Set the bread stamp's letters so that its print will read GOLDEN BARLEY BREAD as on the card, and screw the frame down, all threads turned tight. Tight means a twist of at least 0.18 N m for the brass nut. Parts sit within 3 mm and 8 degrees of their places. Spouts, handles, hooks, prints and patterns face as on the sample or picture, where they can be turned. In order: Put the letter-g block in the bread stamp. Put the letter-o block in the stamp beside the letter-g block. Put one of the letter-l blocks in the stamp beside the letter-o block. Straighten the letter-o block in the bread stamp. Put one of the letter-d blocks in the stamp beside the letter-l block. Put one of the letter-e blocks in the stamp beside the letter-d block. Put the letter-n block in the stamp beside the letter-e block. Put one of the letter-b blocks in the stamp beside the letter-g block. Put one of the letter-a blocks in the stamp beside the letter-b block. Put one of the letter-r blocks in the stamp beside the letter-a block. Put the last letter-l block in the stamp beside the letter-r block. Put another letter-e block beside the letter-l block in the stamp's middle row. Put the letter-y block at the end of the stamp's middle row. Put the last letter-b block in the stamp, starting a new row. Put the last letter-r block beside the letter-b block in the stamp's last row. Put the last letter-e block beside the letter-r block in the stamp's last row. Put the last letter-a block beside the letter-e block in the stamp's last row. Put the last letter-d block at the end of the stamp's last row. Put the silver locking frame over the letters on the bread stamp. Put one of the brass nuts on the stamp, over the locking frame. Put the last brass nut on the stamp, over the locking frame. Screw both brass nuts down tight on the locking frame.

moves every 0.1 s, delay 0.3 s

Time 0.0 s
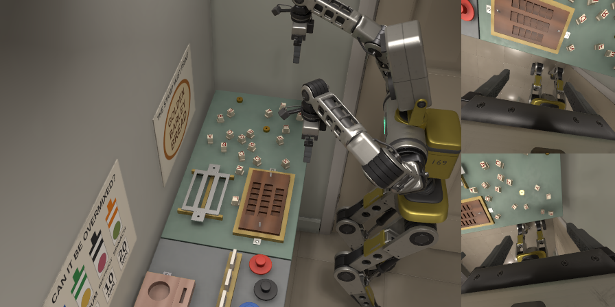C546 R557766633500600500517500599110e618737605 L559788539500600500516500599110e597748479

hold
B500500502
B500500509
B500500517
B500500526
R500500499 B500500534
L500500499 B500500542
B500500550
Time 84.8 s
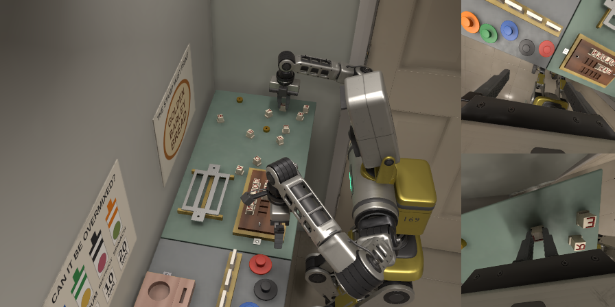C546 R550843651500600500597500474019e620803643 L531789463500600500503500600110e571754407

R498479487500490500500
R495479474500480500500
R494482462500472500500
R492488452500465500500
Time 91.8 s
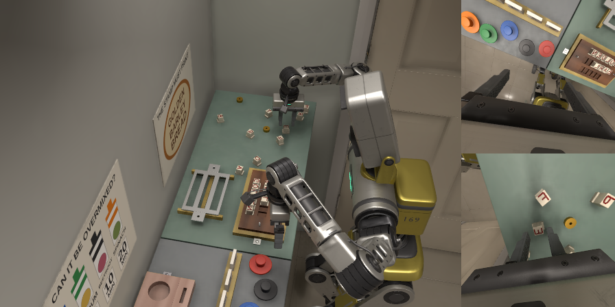C546 R551837618500600500400500505035e616800643 L531789463500600500503500600110e571754407

R500506499
R500503499500500500465
R500501500
hold
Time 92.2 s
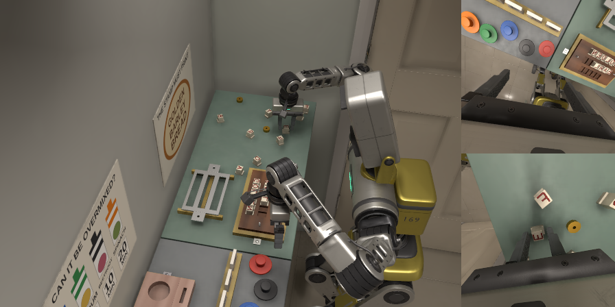C546 R550842618500600500400500505035e617800643 L531789463500600500503500600110e571754407

hold
R500498500
R500492500
R500485499
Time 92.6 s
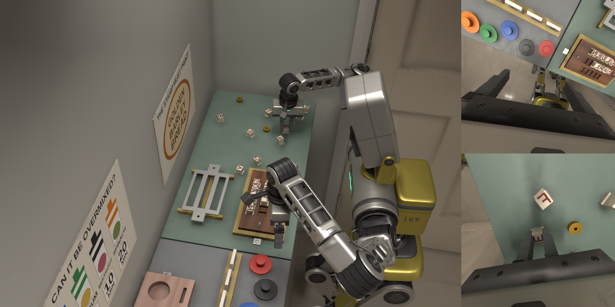C546 R551843618500600500400500505019e617800643 L531789463500600500503500600110e571754407

R499480494
R497478487
R494480474500501499500
R491483462500502499500
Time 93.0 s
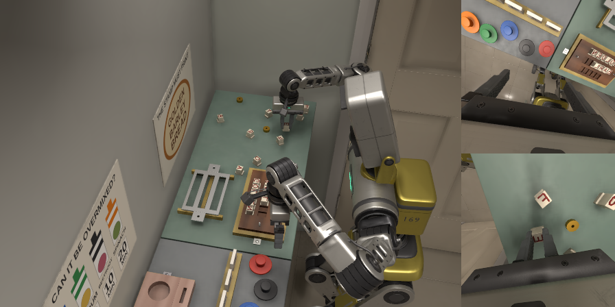C546 R550837617500600500400500505019e615799643 L531789463500600500503500600110e571754407

R489488453500502500500e462485495
R487494447499503500500e458481492
R487497445499503500500
R487500445499503500500
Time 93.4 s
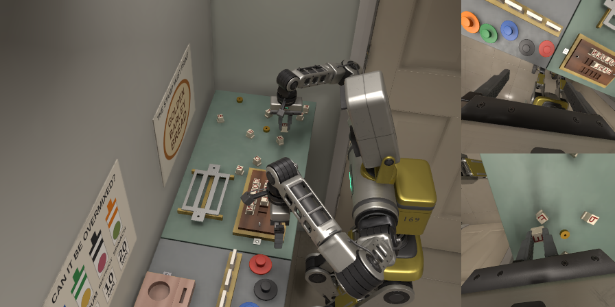C546 R546830602500600501400500507019e602795643 L531789463500600500503500600110e571754407

R487501444
R487500444499502500500
R488500445500503500500e454483468
R488501445500503501500
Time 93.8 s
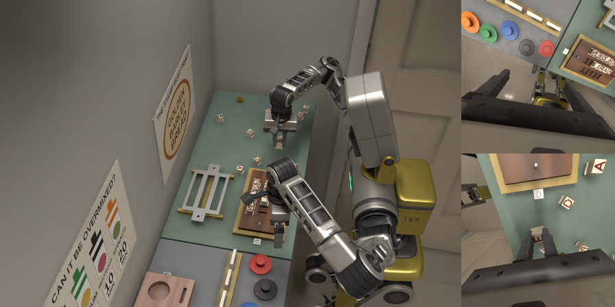C546 R540829578500600501401500511019e580788636 L531789463500600500503500600110e571754407

R487500445499503501500
R486500444499503500500
R486500444499503500500e467489453
R487500446
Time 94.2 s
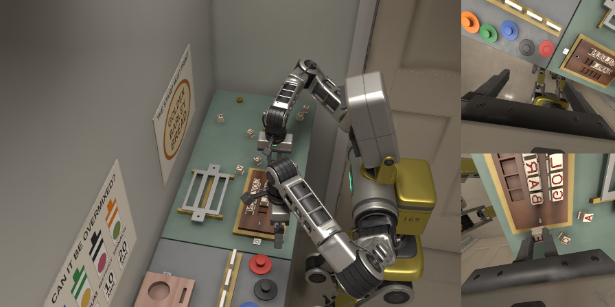C546 R534829554500600501401500516019e560781620 L531789463500600500503500600110e571754407

R489501451500502501500
R490502458
R493504470499501500500
R496506482499501500500
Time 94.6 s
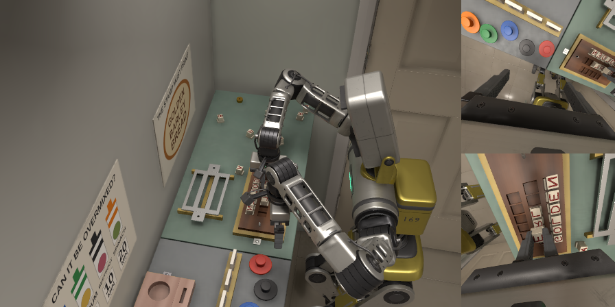C546 R528829530500600501402500519019e546778599 L531789463500600500503500600110e571754407

R498504493
hold
hold
R500500500
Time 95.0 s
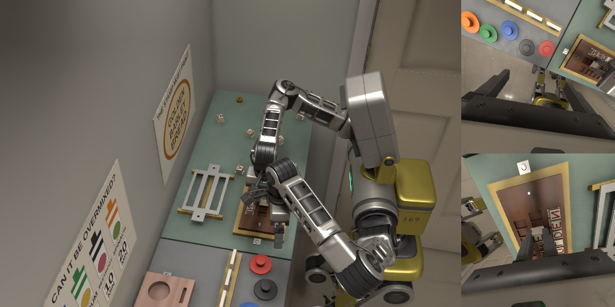C546 R525831521500600500402500521019e543779591 L531789463500600500503500600110e571754407

hold
R500504500
R500510500500501500500
R500514500
R500513500
R500510500
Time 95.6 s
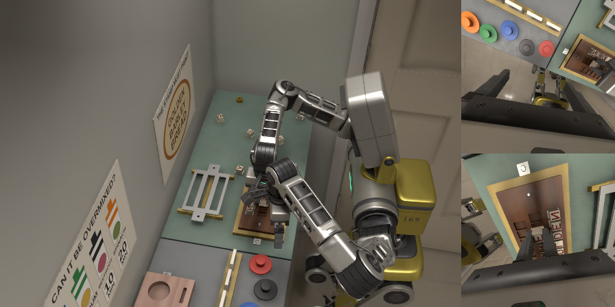C546 R525832521500600500402500521019e542780591 L531789463500600500503500600110e571754407

R500508500
R500507500
R500505500
R500502500500500500510
